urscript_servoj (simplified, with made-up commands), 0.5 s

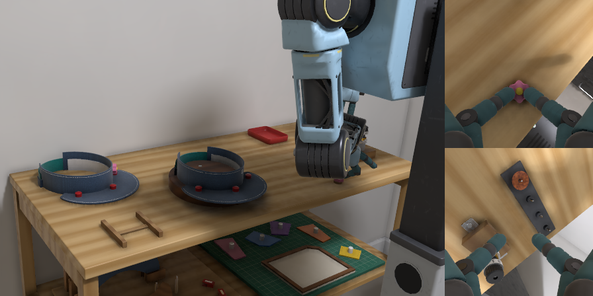R joints 16 56 -32 107 39 -73 65, 491 -336 924, 36 -9 -93, 79 -49 36, 112, tips 19 -89 118, 19 88 118, -19 23 131, -19 -23 131. L joints -5 -6 -57 86 -17 -47 104, 323 -185 838, 46 -49 -74, -73 -68 0, 112, tips 18 88 118, 19 -88 118, -19 -12 128, -19 13 128. Torso joints 817. Base. Camera -556 864 1365, 76 -56 -34, -57 -82 5
right: servoj([0.2869, 0.9778, -0.5655, 1.8615, 0.6875, -1.2795, 1.1307])
right: rq_move(0)
right: set_thumb([0.019, -0.089, 0.118])
right: set_index([0.019, 0.088, 0.118])
right: set_middle([-0.019, 0.023, 0.131])
right: set_ring([-0.019, -0.023, 0.131])
left: servoj([-0.0954, -0.1099, -0.9969, 1.5066, -0.3017, -0.8192, 1.8129])
left: rq_move(0)
left: set_thumb([0.018, 0.088, 0.118])
left: set_index([0.019, -0.088, 0.118])
left: set_middle([-0.019, -0.012, 0.128])
left: set_ring([-0.019, 0.013, 0.128])
set_torso([0.817])
set_base([0.000, 0.000, 0.0000])

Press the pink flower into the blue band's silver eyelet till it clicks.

right: servoj([0.2872, 0.9781, -0.5652, 1.8632, 0.6875, -1.2809, 1.1315])
right: set_ring([-0.019, -0.022, 0.131])
left: servoj([-0.0811, -0.0798, -1.0254, 1.5968, -0.3092, -0.9483, 1.7318])
left: set_middle([-0.019, -0.003, 0.125])
left: set_ring([-0.019, 0.004, 0.125])
set_base([0.000, 0.000, 0.0001])
